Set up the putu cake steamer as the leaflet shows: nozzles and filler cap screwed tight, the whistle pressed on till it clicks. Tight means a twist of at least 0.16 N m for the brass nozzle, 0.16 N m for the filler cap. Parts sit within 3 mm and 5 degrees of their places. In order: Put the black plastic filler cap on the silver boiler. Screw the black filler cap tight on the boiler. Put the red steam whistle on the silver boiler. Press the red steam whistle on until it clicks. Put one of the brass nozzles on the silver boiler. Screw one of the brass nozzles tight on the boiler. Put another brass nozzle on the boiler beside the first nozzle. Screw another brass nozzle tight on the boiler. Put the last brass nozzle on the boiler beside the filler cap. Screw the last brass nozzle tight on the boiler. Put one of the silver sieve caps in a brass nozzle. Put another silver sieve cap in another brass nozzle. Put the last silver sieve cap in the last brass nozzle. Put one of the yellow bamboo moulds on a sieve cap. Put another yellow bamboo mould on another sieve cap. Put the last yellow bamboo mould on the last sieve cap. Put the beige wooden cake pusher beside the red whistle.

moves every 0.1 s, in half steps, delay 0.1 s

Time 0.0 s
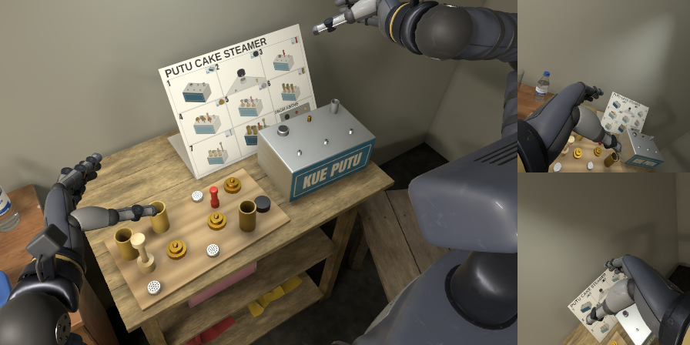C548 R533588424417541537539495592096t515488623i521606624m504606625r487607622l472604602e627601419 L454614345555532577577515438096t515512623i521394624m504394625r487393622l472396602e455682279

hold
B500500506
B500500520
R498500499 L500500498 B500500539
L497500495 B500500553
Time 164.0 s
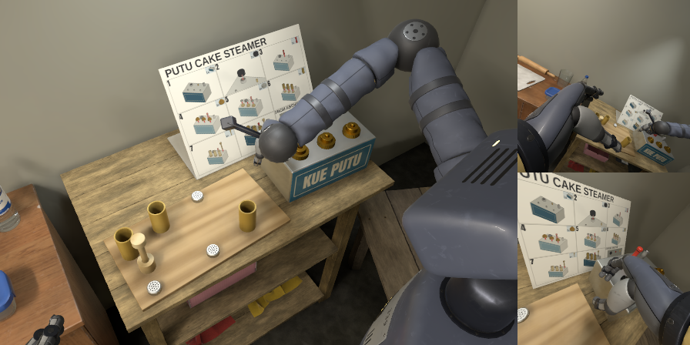C548 R503677425477595520525486596042t515518624i524575625m507575625r490540566l478539560e574605426 L462614287535532588590515458096t515512623i521394624m504394625r487393622l472396602e469683230

R463522491506472499500e484518502
R463520491505472497500e484520502
R463520492505472497500e486522503
R461520491508472498500e489530507
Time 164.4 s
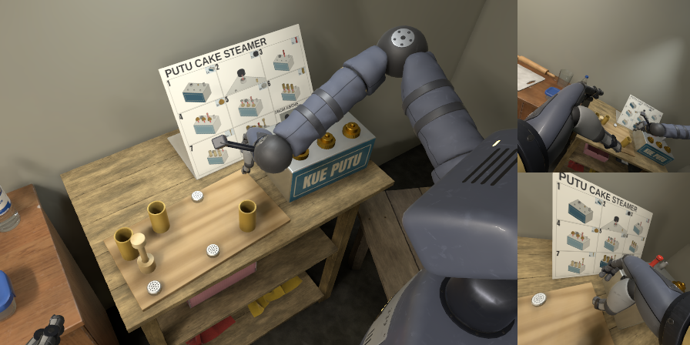C548 R495682423475595518504482598042t515518624i524575625m507575625r490540566l478539560e569608426 L462614287535532588590515458096t515512623i521394624m504394625r487393622l472396602e469683230

R463522491508472498500e489530505
R463522491506472499500
R463520491506472499500
R463520492505470495500
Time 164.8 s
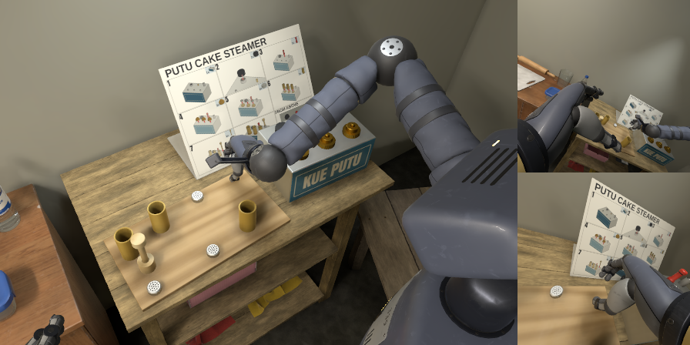C548 R486687421473595518482477596042t515518624i524575625m507575625r490540566l478539560e566614427 L462614287535532588590515458096t515512623i521394624m504394625r487393622l472396602e469683230

R463520492504470491500
R461520493501472487500
R459522493496472484500e479498491
R461522491493472481500e477496489
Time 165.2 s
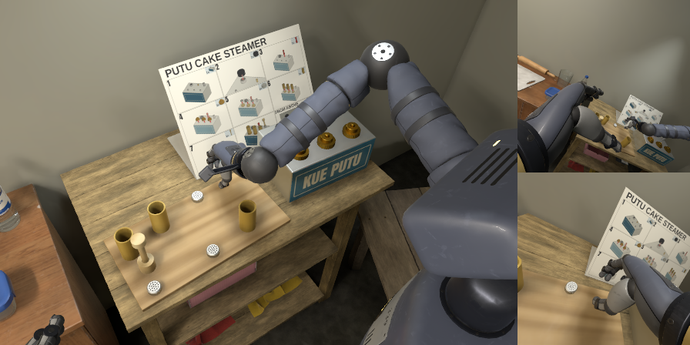C548 R477691419477596513459478589042t515518624i524575625m507575625r490540566l478539560e563616426 L462614287535532588590515458096t515512623i521394624m504394625r487393622l472396602e469683230

R461522493493472481500e477498489
R461524493493472481500
R464526494493474481500
R468524493494480483500
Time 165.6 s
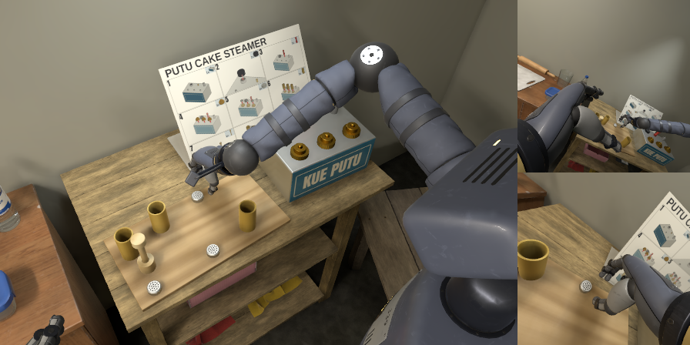C548 R469697417491599505439490579042t515518624i524575625m507575625r490540566l478539560e557615423 L462614287535532588590515458096t515512623i521394624m504394625r487393622l472396602e470683230

R474522494492486485500
R483518496493492489500
hold
hold
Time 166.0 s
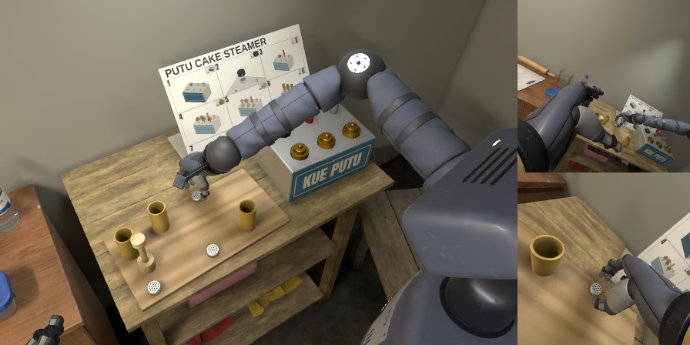C548 R464702416500600500431501573042t515518624i524575625m507575625r490540566l478539560e552618421 L461614287535532588590515458096t515512623i521394624m504394625r487393622l472396602e470683230

hold
hold
R500516500
R500530500t500504500i500496500m500496500
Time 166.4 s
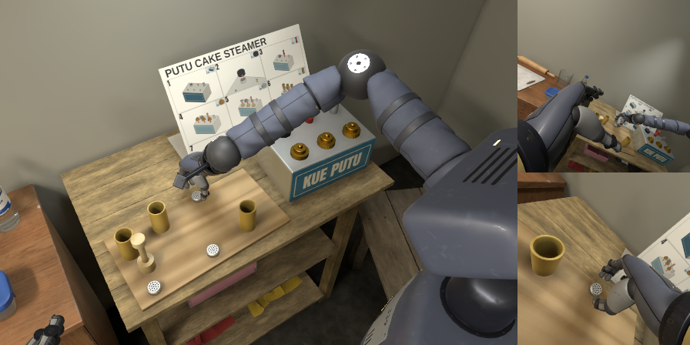C548 R465702416500600500431500573042t515518624i524575625m507575625r490540566l478539560e551618421 L462614287535532588590515458096t515512623i521394624m504394625r487393622l472396602e470683230

R500530500i500495500m500495500
R500518502t500504500i500495500
R502508500t500503500i500495500m500495500
Rt500503500i500495500m500495500
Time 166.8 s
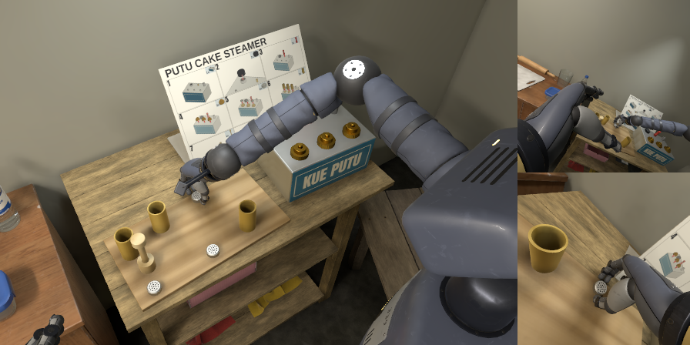C548 R465707416500600500431500573033t515522624i524570625m506570625r490540566l478539560e550621421 L462614287535532588590515458096t515512623i521394624m504394625r487393622l472396602e470683230

R500500500t500503500i500495500m500495500
Rt500503500i500495500m500495500
Rt500499500i500494500m500498500
Rt500506499i499497499m500498499l500500499
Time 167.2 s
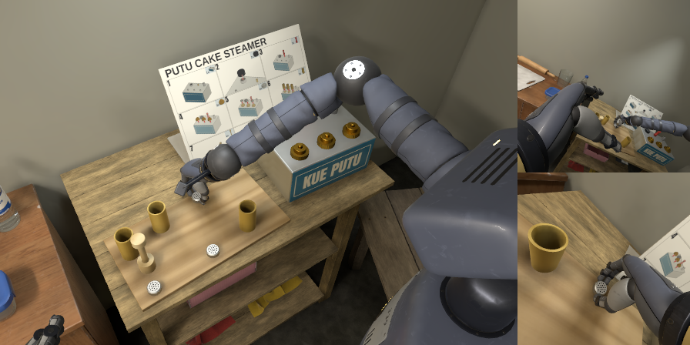C548 R465707416500600500431500573027t515523624i524565626m507565625r490540566l478539560e550622421 L462614287535532588590515458096t515512623i521394624m504394625r487393622l472396602e470683230

R500498500t501515497i499495498m499495498r500500497l501500497
R502482500503500503500t502522494i499493497m499492497e504484499
R502460500504500509500i499492497r500500497
R504434499508504517500t502520495i498489497m500490497r500500497l501501497
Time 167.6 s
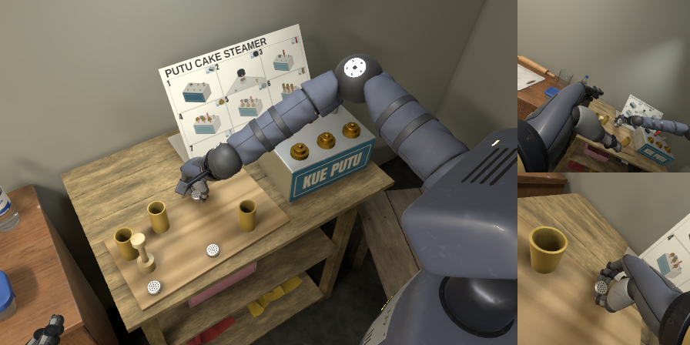C548 R465705416498600501431498573024t515526624i524565625m506565625r490540563l479539557e551620421 L461614287535532588590515458096t515512623i521394624m504394625r487393622l472396602e469683230

R508414500509508520500t501518495m500490496e533458508
R524406506511512522500i498488497r500500497e546456513
R542410512512512524500t501519495r500500497l500500498e562458518
R562424518511512522500
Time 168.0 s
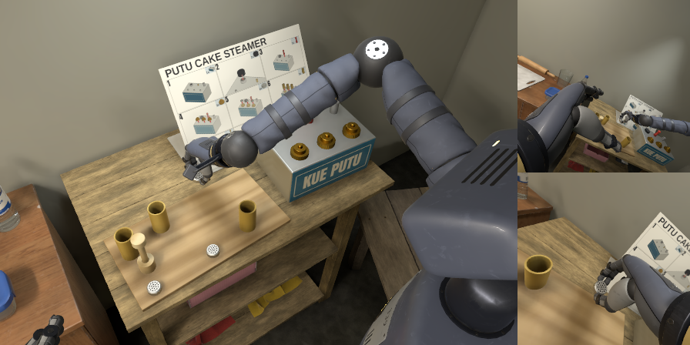C548 R468686417483598510438482576023t515526624i524564626m506564625r490540560l479540555e558612423 L461614287535532588590515458096t515512623i521394624m504394625r487393622l472396602e469683230

R578440526511514518500r500501497l500500498
R588456530507514511500
R592470533503512503500e596512524
R595478535501512498500t502520494r499501499l500501499e597520520
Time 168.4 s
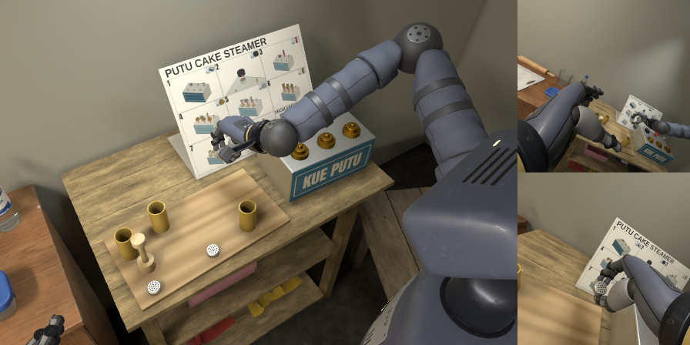C548 R485673423472594518449469580023t515525624i524564626m506564625r490541557l479540552e577607428 L462614287535532588589515458096t515512623i521394624m504394625r487393622l472396602e469683230

R595484537501514496500e595514512
R595486535499514494500e594518506
R597486534499514494500m500492497r500501499l500501499e599536503
R597486534501514496500
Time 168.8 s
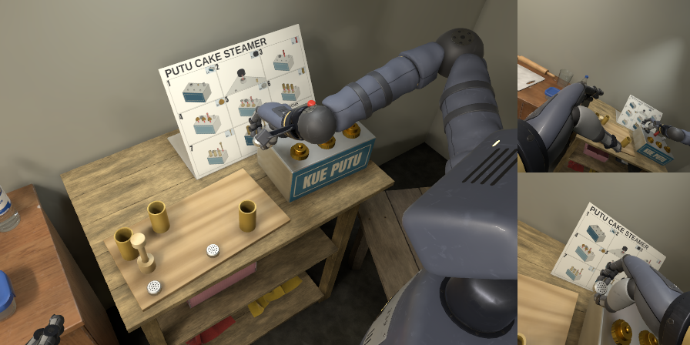C548 R506669431477595521456471585023t515526624i524564626m506564625r490542557l478541552e598612431 L462614287535532588589515458096t515512623i521394624m504394625r487393622l472396602e469683230

R597486536501512496500
R595486535501512496500
R595486535501514494500t502517495i499491497m500493497
R593486537496514491500t502519495i499490497m500492497r500501500
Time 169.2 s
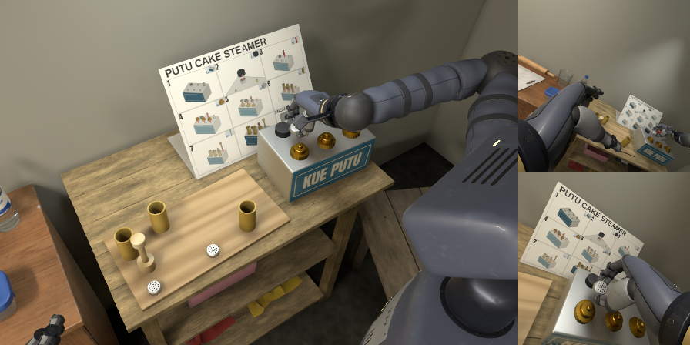C548 R528666439481595523464471589023t515526624i524564626m506564625r490542556l478542551e622622428 L462614287535532588589515458096t515512623i521394624m504394625r487393622l472396602e469683230

R593486537491514490500t502517495m500493497
R594490539487514487500t502519495m500492497
R593498537482514486500t502520495i498489497m500491497
R582508534481512488500
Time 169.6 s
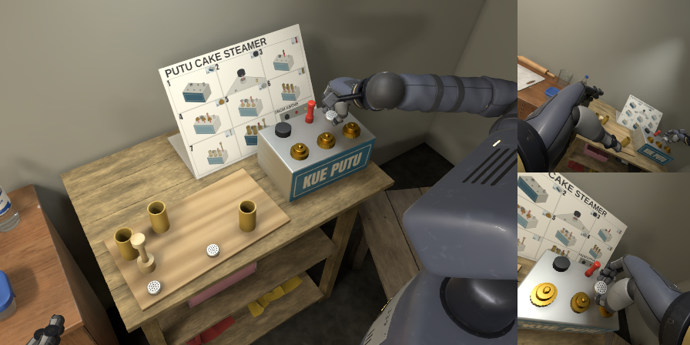C548 R549664447492598517472481594023t515526624i525564626m506564625r490543556l478542551e639633420 L462614287535532588589515458096t515512623i521394624m504394625r487393622l472396602e469683230

R567518529479512491500
R542524519482508492500t502520494e511522487
R519526510486506493500
R505516505491504496500
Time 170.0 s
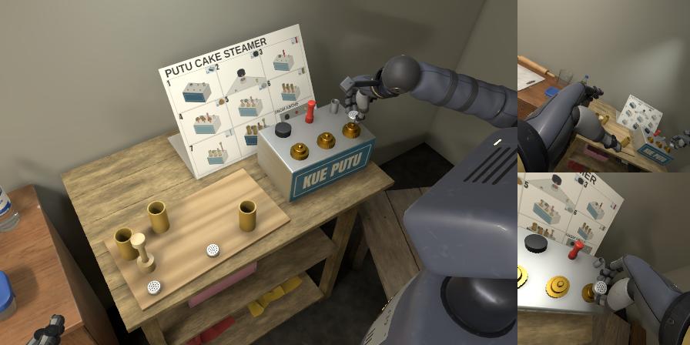C548 R562668451499600503478497597023t515526624i524564626m507564625r490543556l478542551e646641415 L462614287535532588590516458096t515512623i521394624m504394625r487393622l472396602e470683231

hold
hold
hold
R502504500
R502510500
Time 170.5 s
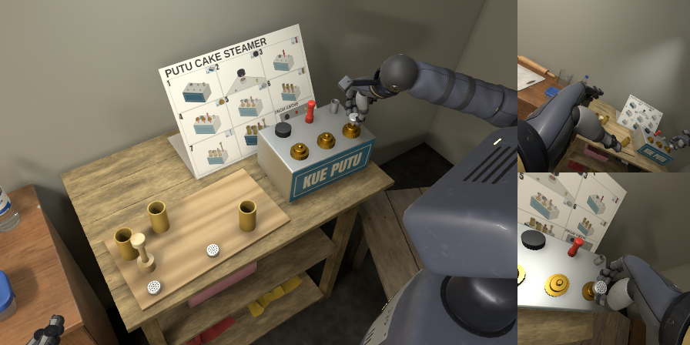C548 R563670452500600500479500598023t515526624i525564626m507564625r490543556l478542551e646641415 L462614287535532588590515458096t515512623i521394624m504394625r487393622l472396602e470683231

R500512500
R500510500
R500508500
R500510500
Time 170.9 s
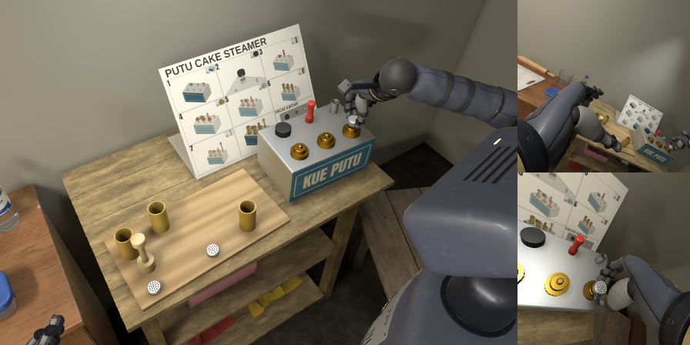C548 R563672452500600500479500598023t515526624i525564626m507564625r490543556l478542551e646641415 L462614287535532588590515458096t515512623i521394624m504394625r487393622l472396602e470683231

R500510500
R500510500t503519494i497488496
hold
hold
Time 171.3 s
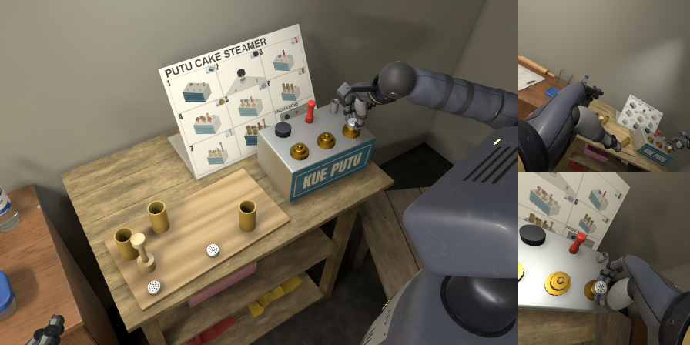C548 R563674452500600500479500598023t515526624i524564626m507564625r490543556l478542551e647642414 L462614287535532588590515458096t515512623i521394624m504394625r487393622l472396602e470683231

hold
Rt501510498i499494499m500496499
R500498500t499500500i501500500m500501500
Rt500499500i500501500m500502500
